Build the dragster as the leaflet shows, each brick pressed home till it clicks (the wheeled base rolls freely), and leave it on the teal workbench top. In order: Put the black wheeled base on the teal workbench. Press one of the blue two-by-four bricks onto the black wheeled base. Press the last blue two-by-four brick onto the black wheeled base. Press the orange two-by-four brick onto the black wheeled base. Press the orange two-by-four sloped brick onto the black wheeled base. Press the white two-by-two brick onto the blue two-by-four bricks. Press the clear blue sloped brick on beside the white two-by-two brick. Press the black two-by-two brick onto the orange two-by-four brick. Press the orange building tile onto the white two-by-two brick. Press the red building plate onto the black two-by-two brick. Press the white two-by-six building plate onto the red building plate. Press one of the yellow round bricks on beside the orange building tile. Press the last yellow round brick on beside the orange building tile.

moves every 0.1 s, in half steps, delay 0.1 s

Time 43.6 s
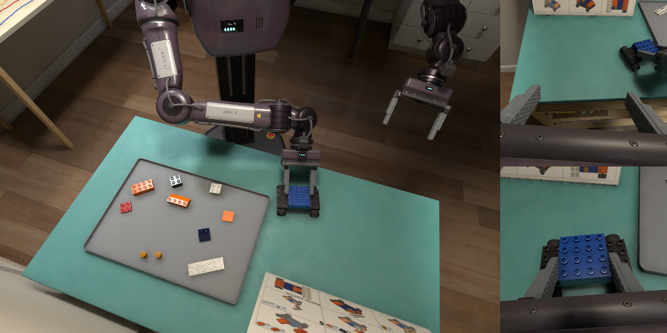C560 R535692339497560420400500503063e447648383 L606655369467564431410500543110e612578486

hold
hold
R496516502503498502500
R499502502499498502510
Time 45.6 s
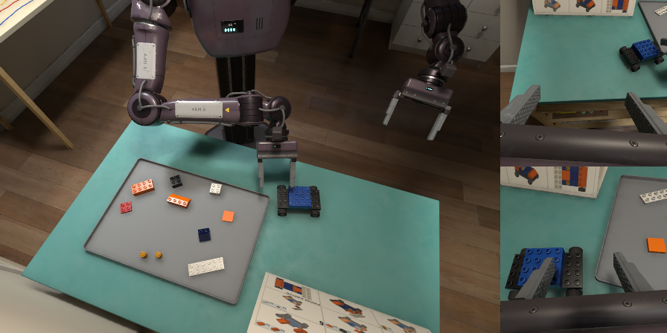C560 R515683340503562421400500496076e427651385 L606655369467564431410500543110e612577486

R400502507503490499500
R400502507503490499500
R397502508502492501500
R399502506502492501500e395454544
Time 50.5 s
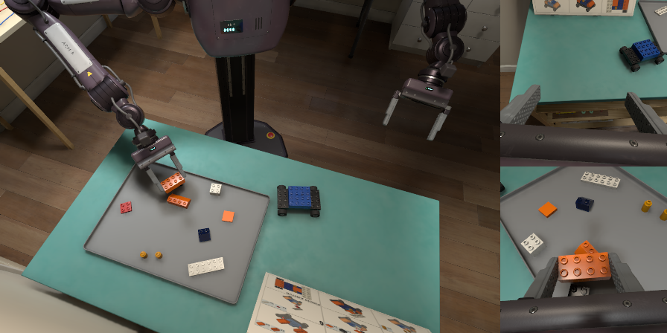C560 R449685342548568445425500434063e362604424 L606655369467564431410500543110e612578486

R600494493500468500500
R601494494500470500500e531560434
R599494495500470500500
R599494495500468500500
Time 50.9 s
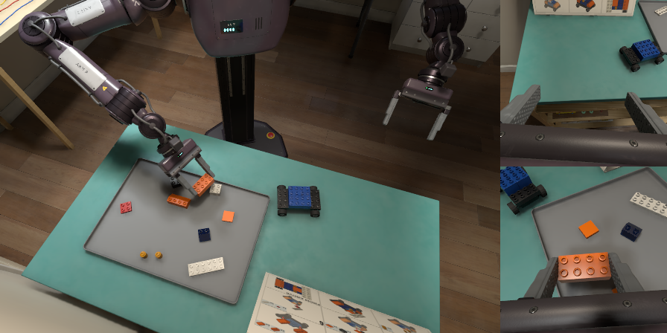C560 R471684341560568459443500418063e368618410 L606655369467564431410500543110e612578486

R599496495500468500500
R597494494500470500500
R599494495500470500500
R599494495500470500500
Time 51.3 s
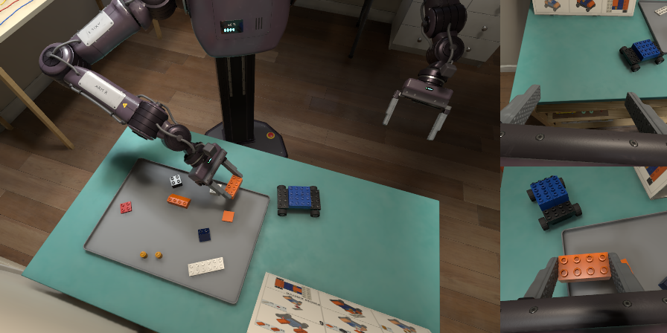C560 R494683339568569475465500406063e382628395 L606655369467564431410500543110e612578486

R596494495498470499500
R596494495498470499500
R590498497500470500500
R583502497500474500500
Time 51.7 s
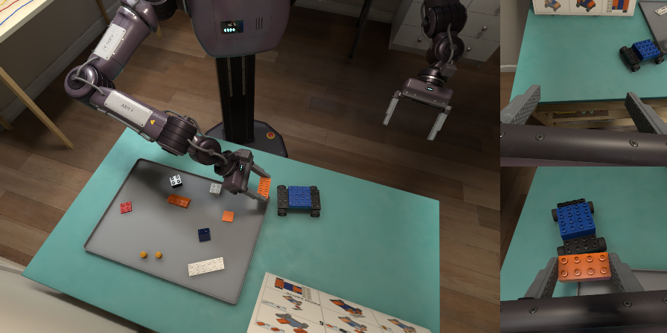C560 R516682338572568491488500401063e400631382 L606655369467564431410500543110e612577486

R559512498500482500500
R532516499500488500500
R509510501
R499502502
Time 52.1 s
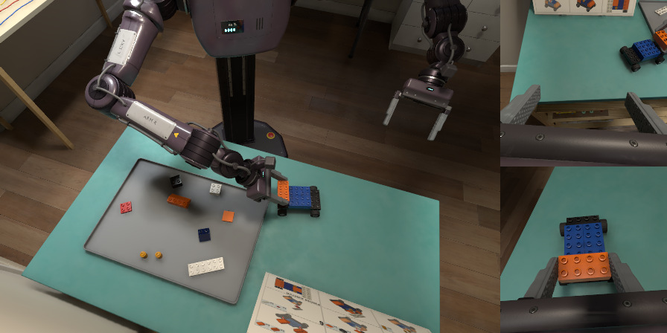C560 R525685337573569499498500400063e410632377 L606655369467564431410500543110e612577487

hold
hold
R500502500
R498508499499502497500
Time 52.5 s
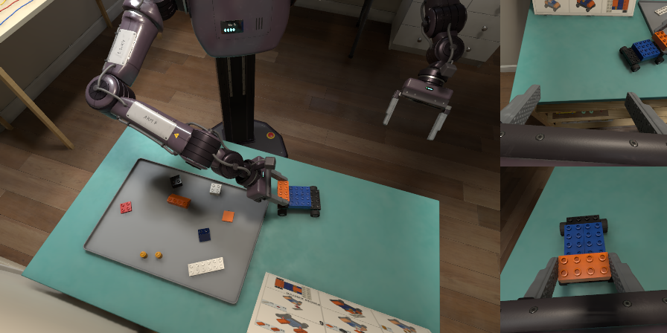C560 R525686337573569499498500400063e410632377 L606655369467564431410500543110e612577486

R497512501
R497514501
R499516502
R502514501
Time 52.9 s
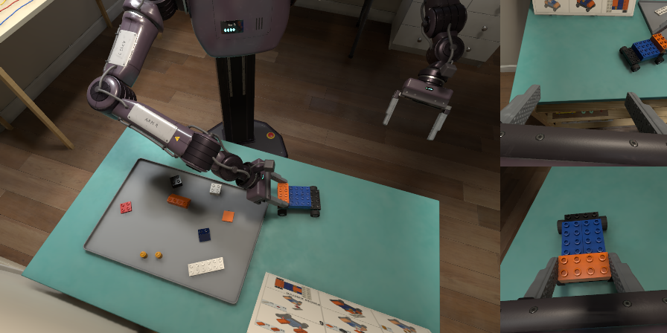C560 R525689337574568498497500400063e410634378 L606655369467564431410500543110e612577486

R502510501
R499508502
R498506503
R496506502499500502500
